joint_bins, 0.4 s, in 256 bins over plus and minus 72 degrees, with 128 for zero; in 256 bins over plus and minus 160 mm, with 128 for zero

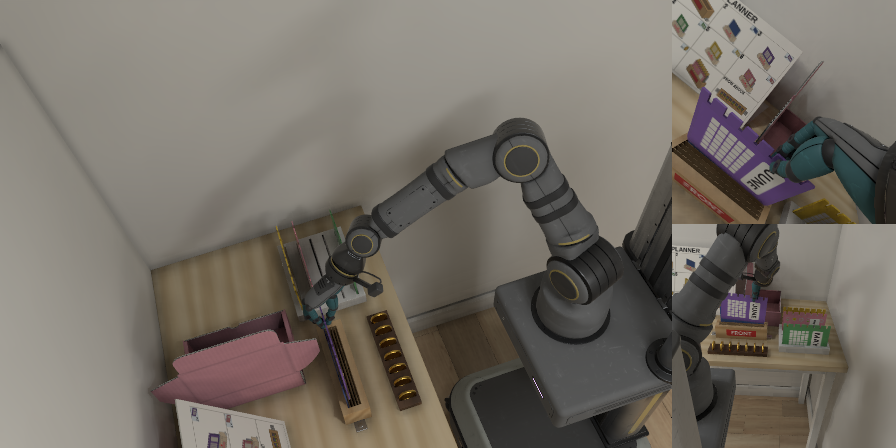R joints -110 -33 -127 107 5 18 -31, 528 -123 973, 6 19 -98, 100 1 6, 0, tips 13 33 105, 17 44 106, 3 44 105. Torso joints 572. Base. Camera 544 518 2195, -7 -57 -82, -95 29 -12

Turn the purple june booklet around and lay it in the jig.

128 126 128 127 128 129 128 0 128 128 128 128 128 128 128 128 128 128 128 128 128
